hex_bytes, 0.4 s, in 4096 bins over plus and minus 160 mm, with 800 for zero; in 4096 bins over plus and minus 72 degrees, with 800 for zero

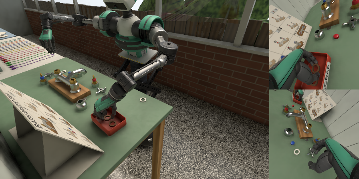R -574 379 1060, 0 100 1, 7 1 -100, 31, tips 15 23 124, 24 70 125, 6 70 125, -10 40 66, -21 39 60. L -146 507 531, 0 100 0, 100 0 -6, 27, tips 14 -22 124, 24 -63 125, 6 -64 125, -11 -43 56, -22 -42 51. Base. Camera 1380, -2 56 83, 100 4 0

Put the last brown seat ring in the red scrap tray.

800800800800800800ABE80080080080080080080080080080080080080080080080B803714800800800A7B7F58368028037C78028007C6804800800800800800800800800800
